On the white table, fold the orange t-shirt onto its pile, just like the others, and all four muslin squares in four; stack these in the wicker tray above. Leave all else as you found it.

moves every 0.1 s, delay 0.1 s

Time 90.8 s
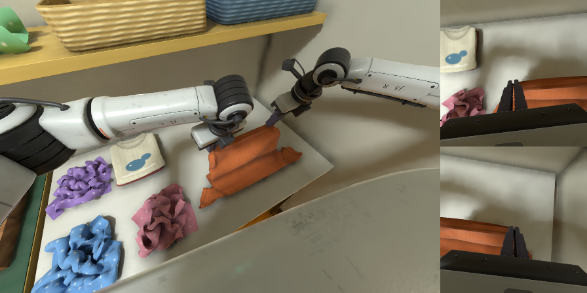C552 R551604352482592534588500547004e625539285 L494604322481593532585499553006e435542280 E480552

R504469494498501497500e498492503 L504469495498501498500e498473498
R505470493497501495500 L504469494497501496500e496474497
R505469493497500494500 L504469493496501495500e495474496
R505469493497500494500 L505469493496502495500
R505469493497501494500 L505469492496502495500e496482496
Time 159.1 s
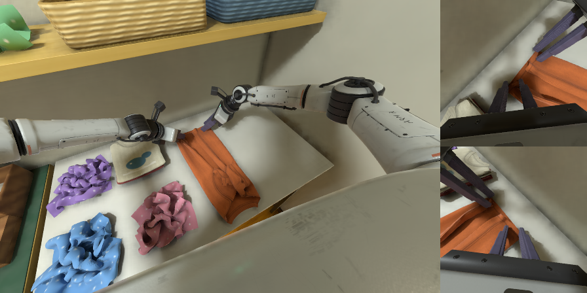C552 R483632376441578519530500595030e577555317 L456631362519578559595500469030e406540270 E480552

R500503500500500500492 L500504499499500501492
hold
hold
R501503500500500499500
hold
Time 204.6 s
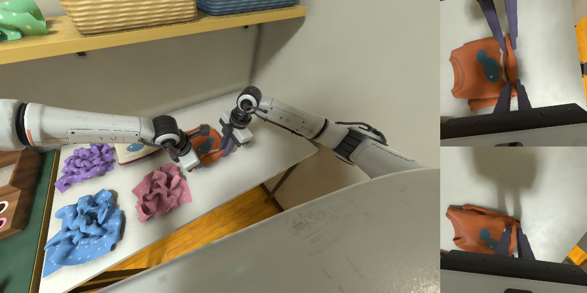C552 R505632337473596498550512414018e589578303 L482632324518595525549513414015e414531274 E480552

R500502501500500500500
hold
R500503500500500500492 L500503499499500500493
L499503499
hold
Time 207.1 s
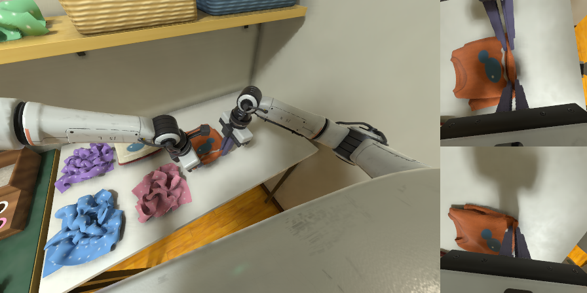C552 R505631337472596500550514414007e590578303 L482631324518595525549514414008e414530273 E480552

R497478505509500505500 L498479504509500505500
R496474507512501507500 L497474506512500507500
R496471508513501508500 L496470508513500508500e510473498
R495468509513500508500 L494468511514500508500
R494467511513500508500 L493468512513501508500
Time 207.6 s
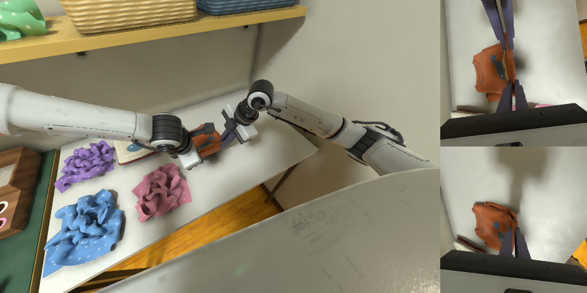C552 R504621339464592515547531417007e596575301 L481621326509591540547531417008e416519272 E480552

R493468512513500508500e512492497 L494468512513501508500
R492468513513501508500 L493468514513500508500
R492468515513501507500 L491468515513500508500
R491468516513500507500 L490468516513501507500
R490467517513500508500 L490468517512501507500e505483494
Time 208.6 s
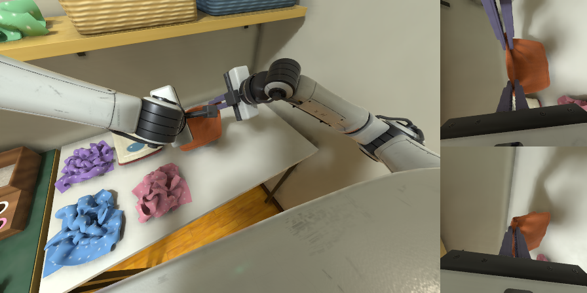C552 R495583356443561555530578445007e600571301 L471583343489560579529578445008e420501266 E480552

R491470514509501505500e495497505 L491469515510501505500e501489493
R493476511508500504500 L492476512508501504500
R495483508506500503500 L494484508506500503500
R498492504 L497492504
R499498501501500501500
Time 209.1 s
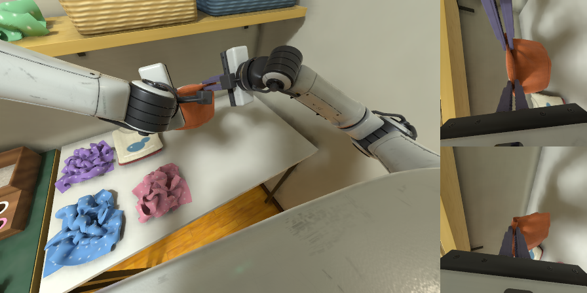C552 R491569362439547564522588457007e597571303 L467569350486546588522588457007e420497263 E480552

R500500500
hold
hold
hold
hold
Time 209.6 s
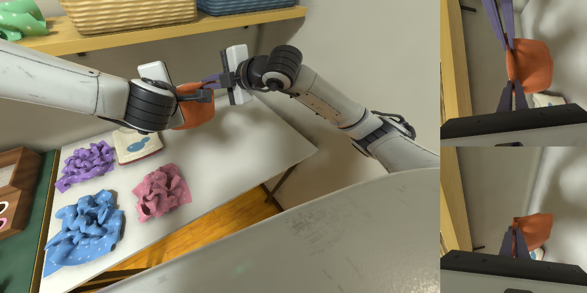C552 R490568362439546565522588458007e597571303 L467568350485545588522588458007e420497263 E480552

hold
hold
hold
hold
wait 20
R500499500e499502502 Le500501497
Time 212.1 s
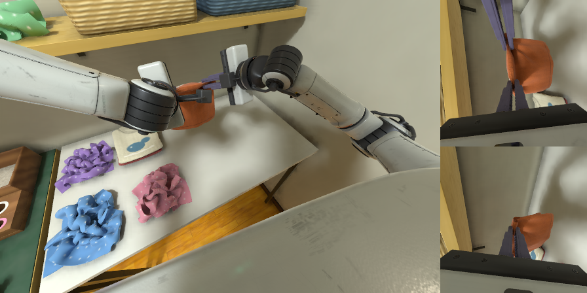C552 R490568362439546565522588458007e597571303 L467568350485545588522588458007e420497263 E480552

Re498504503 L500499500
Re498505504 Le499504495
Re497505504 Le498505495
Re497507504 Le499506494
Re496508505 Le499506493
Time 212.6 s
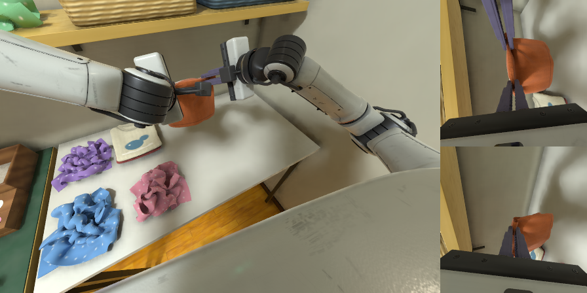C552 R490565362439546565522588458007e596569305 L466565350485545588522588458007e420495261 E480552

R500499500e495509506 Le498508492
Re495509506 Le498509492
Re494510506 Le498510491
Re494510507 Le499511491
Re494510507 L500499500e499512490
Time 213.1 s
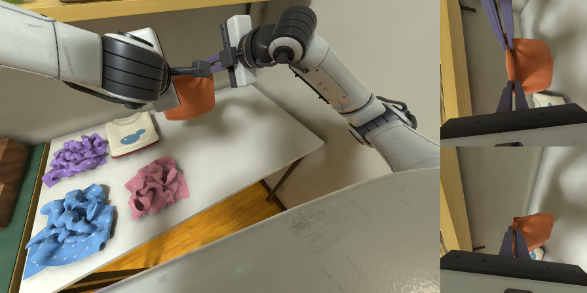C552 R490555362439546565522588458007e594565308 L467555350485545588522588458007e419490257 E480552

Re493511507 Le499512490
Re493511507 Le499513491
Re493510506 Le499513491
Re493509506 Le499514492
Re493509506 Le499514492
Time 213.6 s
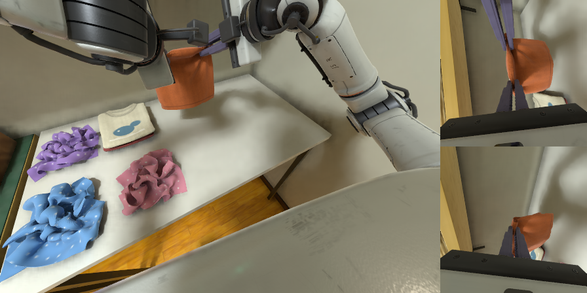C552 R490544362439546564522588458007e590560312 L467544350485546588522588458007e419486251 E480552

R500500500e493509505 Le499514492
Re494508505 Le500514493
Re494507504 L500500500e500513494
Re494507504 Le500511495
Re495506503 Le500510495
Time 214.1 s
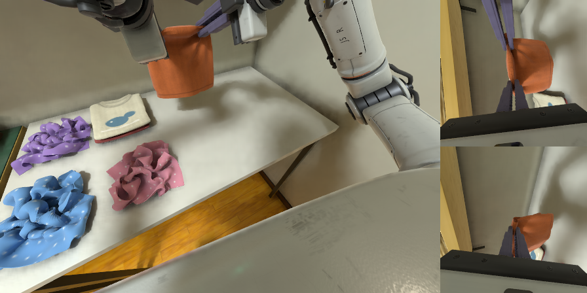C552 R490532363439546565522588458007e586552315 L467532350485546588522588458007e418482248 E480552

Re497504502 Le500509496
Re497504502 Le500507497
R500501500 L500501500
Re499502501 Le500503499
hold
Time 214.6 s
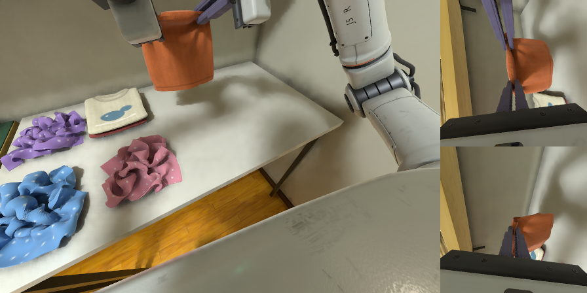C552 R490526362439546565522588458007e584549316 L467526350485546588522588458007e418480246 E480552

hold
hold
hold
hold
E500499
E510485
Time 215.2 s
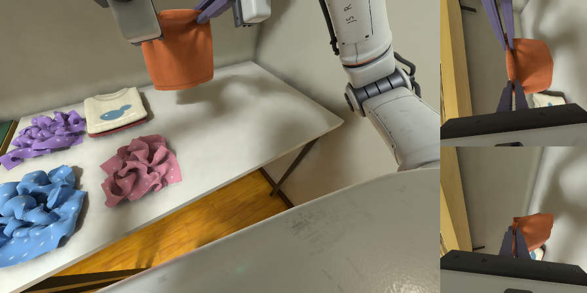C552 R490526362439546565522588458007e584548316 L467526350485545588522588458007e418480246 E480552

L500500500 E531458
E553428
E567409
E565412
E547437
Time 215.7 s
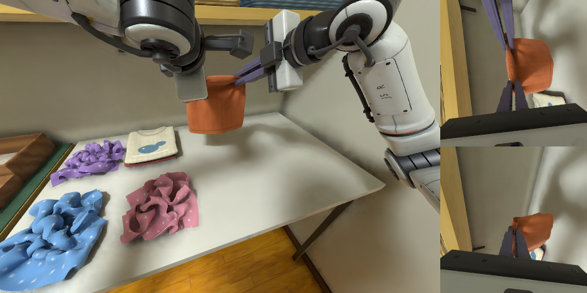C535 R521533360455546577512588454007e602556293 L495533353505545589512588454007e424487262 E493534

hold
hold
hold
hold
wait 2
R494500505503500500500 L494501505503500500500
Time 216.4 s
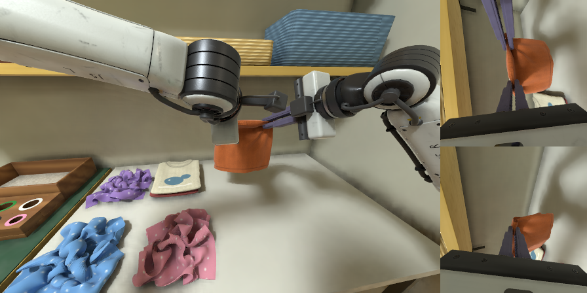C525 R537537356465546582506588453007e609560280 L511537353516545588506588453007e429491271 E500525

R487501510505500501500 L487501510505500501500
R480502514507500501500 L480502515507500501500
R476502517509501501500 L476502517509500501500
R473502518510500501500 L474502517509500501500
R473502517509500501500 L473501517508500501500
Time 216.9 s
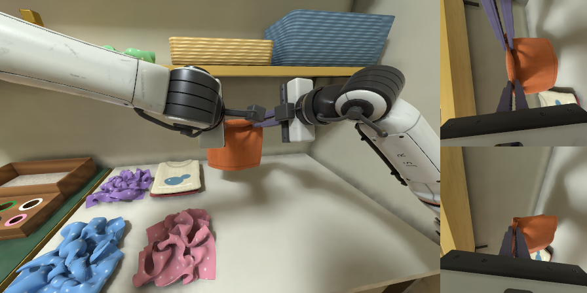C525 R529538362465537586505592462007e605563283 L503538359516536592505593462007e424494272 E500525

R473501515507500501500 L472502515507500501500e480508499
R472501513505500501500 L471502514505500501500
R472501512504500501500 L471501513503499501500
R471501512503499501500 L471501512503499501500
R471501512503499501500e478498509 L471501511503499500500
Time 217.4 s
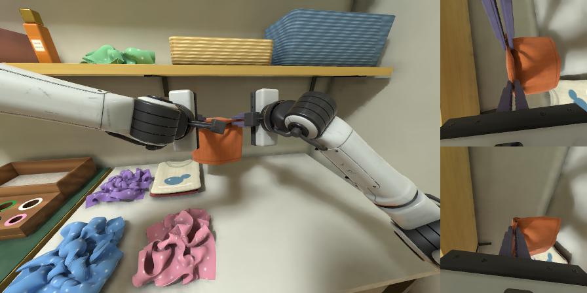C525 R515538370464527589504596472007e593567289 L489538367515527595504596472007e412498272 E500525

R471501512504500501500 L471501511503500500500
R471500511504500501500 L471501512504500501500
R471501512504499500500 L471501513504499501500e477519499
R472501513503499500500 L471501513503499500500e476523500
R472501514503499501500 L472501513503499500500e476525499
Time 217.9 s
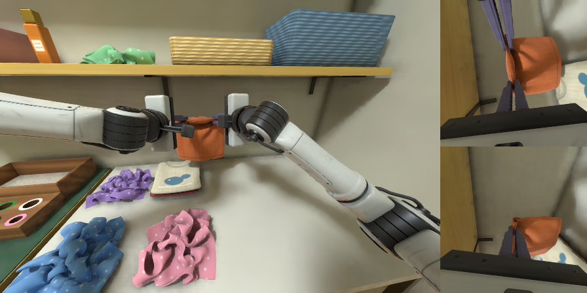C525 R497539378463521590503598479007e580567293 L471539374514521597503598479007e400506271 E500525

R472501514 L472501514
R473502515502500500500 L473502515502500500500
R474501515502500500500 L473501516502500500500e485518498
R474502516502499500500e478492503 L473502516501499500500e487519499
R474501517502499501500e480487503 L474502516501499500500e490513498
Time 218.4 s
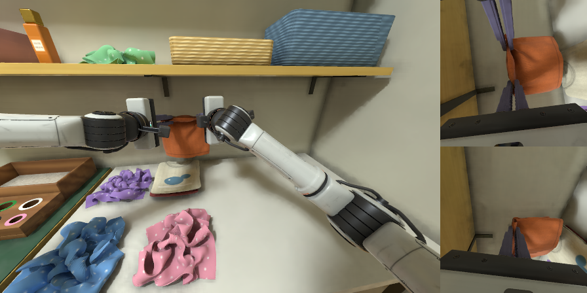C525 R482540387462518591503598482007e566565296 L456540383513517598503598482007e389517269 E500525

R476501517502499501500e481484502 L475501516502499501500e493509498
R481501513e485488501 L480501513
R487501509e489492500 L486501509
R494500504 L493500505e497507501
Le498506501
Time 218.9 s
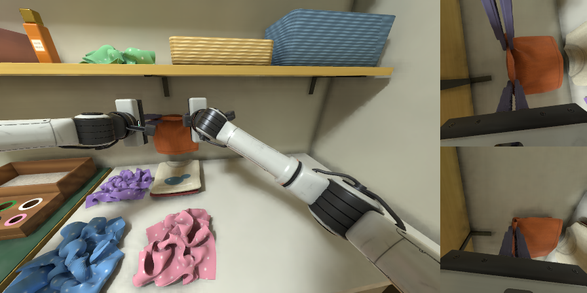C525 R470541395461515591503599484007e557559297 L444541390512516598502599484007e386522269 E500525

R500500500
L501499500501500500500
hold
hold
hold
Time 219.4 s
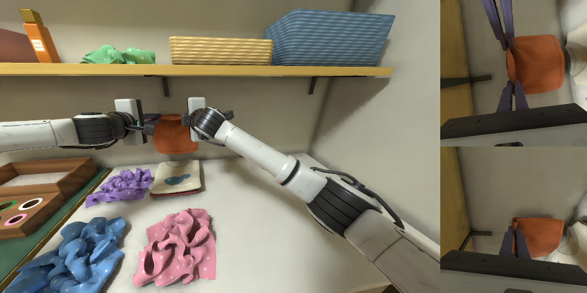C525 R470541395461515591503599484007e556558297 L444541391512515598502599484007e386523269 E500525

hold
hold
hold
hold
hold
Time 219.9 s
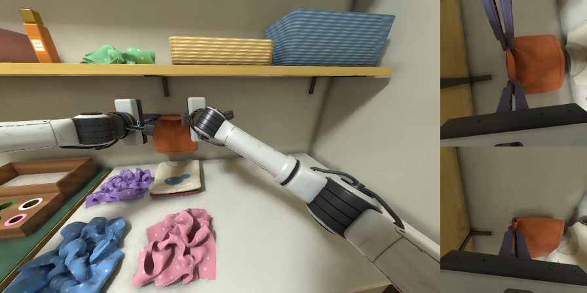C525 R470541395460515591502599484007e556558297 L444541391512515598502599484007e386523269 E500525

hold
hold
R500505502500500500500 L499505501499500500500
R500511503499500500500 L499511503
R499517503498500499500 L500516504498500499500
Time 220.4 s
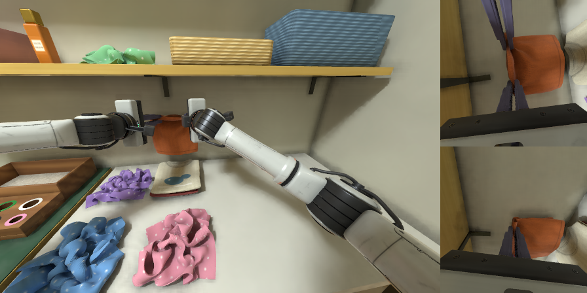C525 R470542395461516591503599484007e556558297 L444542391512516598502599483007e386524269 E500525

R499519503497500499500 L500518503497500499500
R500520500495500499500 L500520500496500499500
R501520497494500499500 L500520497495500499500e501499501
R501517494494500499500 L501519494493500499500
R502517490494500499500 L502516490493500499500e498499497
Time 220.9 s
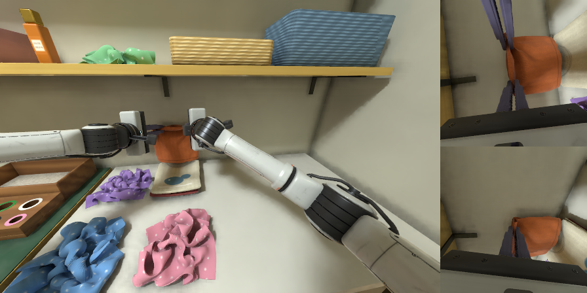C525 R470553395461524589504597475007e556562297 L444553391512524596504597476007e386526271 E500525

R503516485493500499500 L503515484493500499500e494504495
R504515480492500498500 L503514480492500499500e493503493
R504513477492500498500 L504513477492500499500e495497492
R504514476491500499500 L505514477492500499500
R505515478491500499500 L504516478491500498500
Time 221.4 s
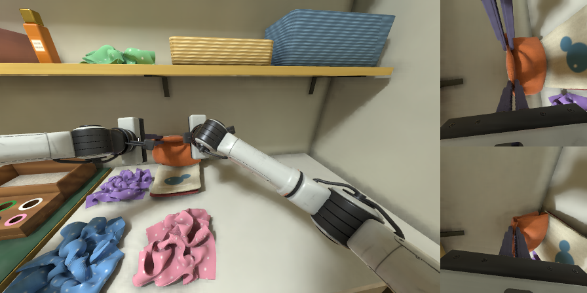C525 R471560386461536585506593464007e559564296 L445560382513536592506593463007e383525268 E500525

R504516479491500498500e507500500 L504517478490500498500
R504517479490500498500 L504517479490500498500
R504517480490500498500 L504517480490500498500
R503519481490500498500 L503518481490500499500
R503519482490500498500 L503518482491500499500
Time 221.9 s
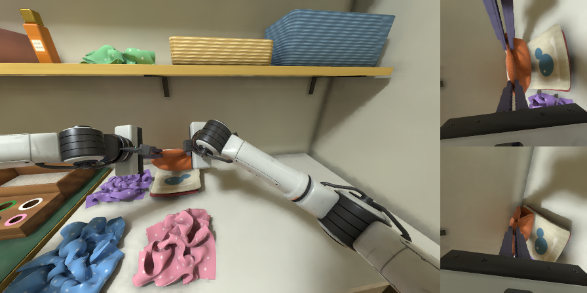C525 R474569374463551577508585448007e562565296 L447570370515551585509585447007e381524264 E500525

R503519482490500498500 L503519482491500498500
R503519483491500498500 L503520483490500498500e501497499
R502518485491500498500 L502519485490500499500e502496500
R502518487491500498500 L503517487491500499500e501498501
R502517489491500499500 L503517489492500498500e501498501
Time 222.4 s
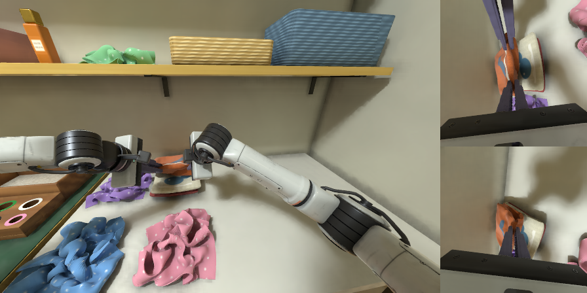C525 R475581364465566566511573433007e563568296 L449581360516566573511573432007e381523263 E500525

R502515491492500499500 L502516491492500499500e502500503
R502511494493500498500 L501512494494500499500e502501503
R501508496495500499500 L501507496496500499500e502500502
L500503498
L500501500499500500500
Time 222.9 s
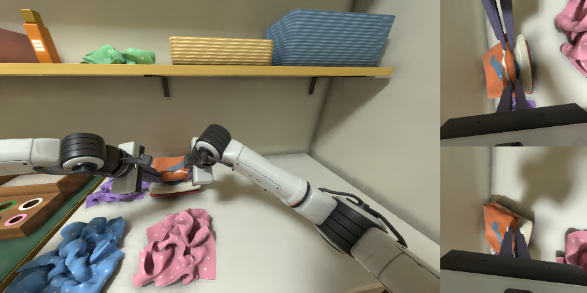C525 R476587360466574558512564424007e562569295 L450587356517573566512565425007e382523264 E500525

R500500500
hold
hold
R500499499 L501499498
R501498498501500500500 L501497497501500500500
R501497496 L501496497502500500500
